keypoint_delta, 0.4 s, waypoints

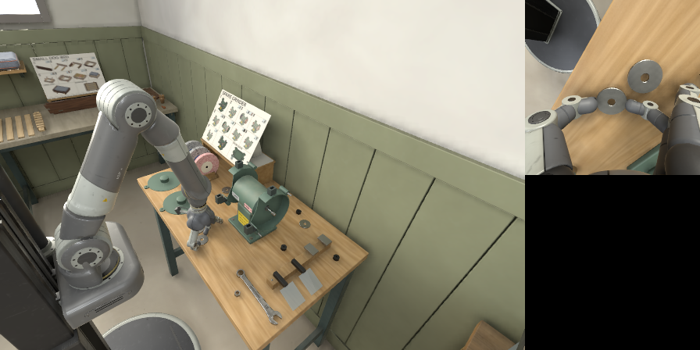R -204 876 740, -1 100 1, 31 -1 95, 43, tips 0 -36 158, 30 115 165, 0 30 160, -30 116 164. Base. Camera 882, 3 58 81, 100 -5 0

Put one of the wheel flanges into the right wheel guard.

R502479496498500514494501484t500506498i500495503m500490496r500492506 B500500499
